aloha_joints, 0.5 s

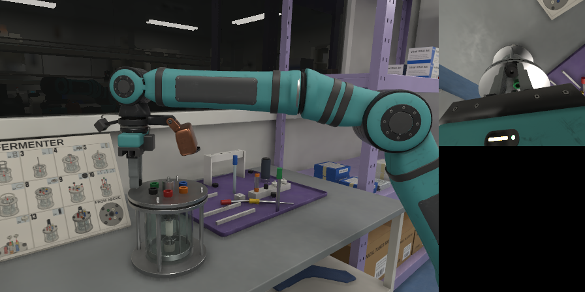R joints -42 25 64 0 91 169, 684 566 992, 1 0 -100, 80 -60 1, 23. Base. Camera 18 842 1212, 77 -61 -19, -62 -78 2
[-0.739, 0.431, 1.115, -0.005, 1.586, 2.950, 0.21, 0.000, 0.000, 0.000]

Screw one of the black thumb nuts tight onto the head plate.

[-0.738, 0.429, 1.116, -0.001, 1.587, 2.263, 0.31, 0.000, 0.000, 0.000]
